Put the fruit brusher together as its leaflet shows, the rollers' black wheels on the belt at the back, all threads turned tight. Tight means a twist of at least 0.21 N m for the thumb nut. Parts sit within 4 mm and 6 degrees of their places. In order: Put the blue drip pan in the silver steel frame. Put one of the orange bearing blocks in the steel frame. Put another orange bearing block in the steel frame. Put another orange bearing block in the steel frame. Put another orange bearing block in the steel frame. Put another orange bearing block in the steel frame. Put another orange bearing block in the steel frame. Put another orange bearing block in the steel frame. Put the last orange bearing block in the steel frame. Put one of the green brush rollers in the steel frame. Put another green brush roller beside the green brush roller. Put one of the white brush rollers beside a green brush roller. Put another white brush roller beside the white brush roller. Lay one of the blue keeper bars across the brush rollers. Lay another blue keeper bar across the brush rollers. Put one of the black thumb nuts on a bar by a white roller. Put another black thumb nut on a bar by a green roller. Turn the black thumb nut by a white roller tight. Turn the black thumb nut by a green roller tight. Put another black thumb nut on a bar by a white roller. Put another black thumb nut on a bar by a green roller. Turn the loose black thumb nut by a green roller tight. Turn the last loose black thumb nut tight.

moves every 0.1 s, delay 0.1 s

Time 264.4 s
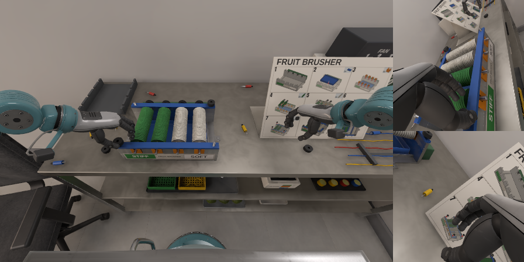C551 R586596331500600501471500596042t515518624i524576625m506575625e635541248 L443591318510599507419512443035t522477624i523428626m506427625e368543251 E500552

L498500518t492501500
L506500517t492497499
L513500512t494494499
L517500505t497492499e506503514
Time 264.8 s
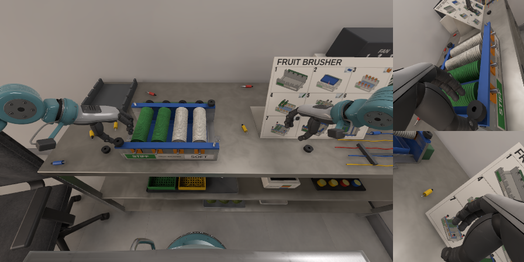C551 R586596330500600500471500596042t515518624i524576625m506575625e635541248 L441591324510599506419512443044t516486625i523428626m506427625e370545255 E500552

L517500497t501493499
L515500489t504494500
L509501484t506495500
R500500500 L501501481t508499501
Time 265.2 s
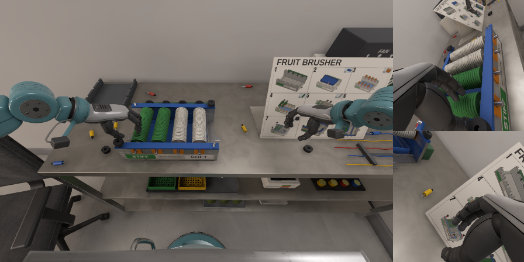C551 R586597331500600500471500596042t515518624i524576625m506575625e635541248 L448591325510599507419512443034t508477623i523428626m506427625e372547259 E500552

L493502482t507503501
L487502487t506507501
L482502494t503511502
L481501502t499512502
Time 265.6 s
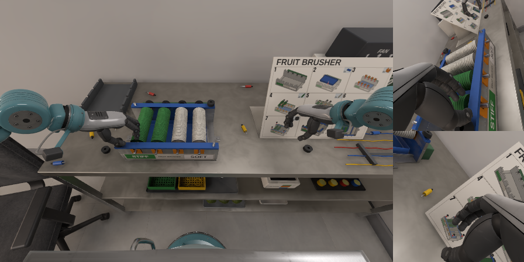C551 R586597331500600500471500596042t515518624i524576625m506575625e634541248 L447591318510599507419512443027t519470623i523428626m506427625e369544253 E500552

L484501510t496511502
L490501516t493508501
L498501518t492503500
L506500517t492498499
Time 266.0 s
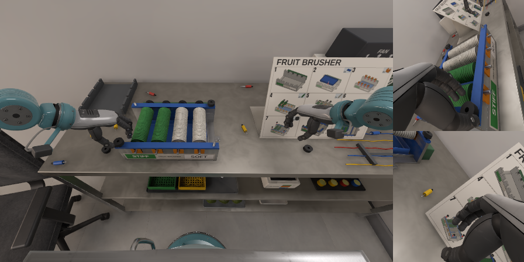C551 R586597331500600501471500596042t515518624i524576625m506575625e635541248 L441592321510599506419512443042t520485625i523428626m506427625e369543252 E500552

L512500512t494495499
L517500505t497492499
L517500497t500491499
L515500490t504491499
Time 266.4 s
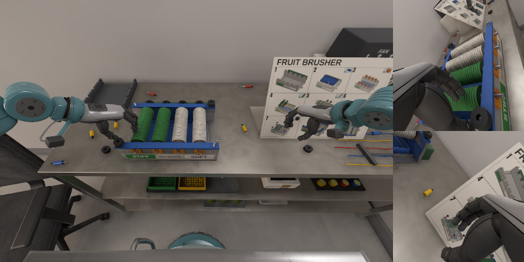C551 R586597331500600500471500596042t515518624i524576625m506575625e635541248 L445592326510599507419512443044t509486624i523428626m506427625e371547258 E500552

L510500484t508492500
L503501480t510497501
L493502482t509502501
L486502487t506506502
